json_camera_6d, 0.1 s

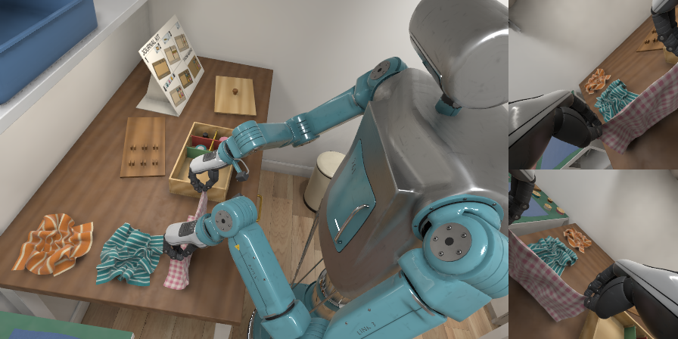R -145 52 905, -14 70 70, -98 -18 -2, 0, tips 15 42 122, 22 54 125, 4 53 124. L -166 197 754, -14 70 70, 99 17 3, 0, tips 16 -44 122, 21 -57 125, 4 -52 124. Base. Camera 853, 14 -70 -70
{"right": {"position": [-0.145, 0.052, 0.905], "rotation": [-0.110, 0.691, -0.714, -0.983, -0.180, -0.023], "gripper": 0.000, "thumb": [0.015, 0.042, 0.122], "index": [0.022, 0.054, 0.125], "middle": [0.004, 0.053, 0.124]}, "left": {"position": [-0.166, 0.197, 0.754], "rotation": [0.098, -0.696, 0.712, 0.985, 0.168, 0.028], "gripper": 0.000, "thumb": [0.016, -0.044, 0.122], "index": [0.021, -0.057, 0.125], "middle": [0.004, -0.052, 0.124]}, "base": [0.000, 0.000, 0.000]}

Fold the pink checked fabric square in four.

{"right": {"position": [-0.134, 0.061, 0.913], "rotation": [-0.110, 0.691, -0.714, -0.984, -0.179, -0.021], "gripper": 0.000, "thumb": [0.018, 0.062, 0.114], "index": [0.020, 0.039, 0.118], "middle": [0.004, 0.048, 0.122]}, "left": {"position": [-0.156, 0.207, 0.762], "rotation": [0.099, -0.695, 0.712, 0.986, 0.167, 0.027], "gripper": 0.000, "thumb": [0.018, -0.063, 0.113], "index": [0.020, -0.040, 0.118], "middle": [0.005, -0.048, 0.121]}, "base": [0.000, 0.000, 0.000]}
